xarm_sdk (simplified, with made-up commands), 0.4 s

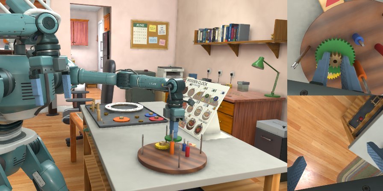R 363 -199 283, 12 0 -99, 0 100 0, 110. L 624 215 81, 0 0 -100, 58 -82 0, 20. Base. Camera 863 -779 424, -35 92 -17, 93 36 3
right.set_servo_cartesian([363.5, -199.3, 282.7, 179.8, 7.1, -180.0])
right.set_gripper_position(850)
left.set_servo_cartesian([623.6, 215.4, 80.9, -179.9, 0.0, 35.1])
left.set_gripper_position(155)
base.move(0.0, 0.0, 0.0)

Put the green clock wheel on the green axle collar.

right.set_servo_cartesian([363.4, -199.3, 282.8, 179.8, 7.1, -179.9])
left.set_servo_cartesian([623.6, 215.6, 70.4, -179.9, 0.0, 35.1])
left.set_gripper_position(0)
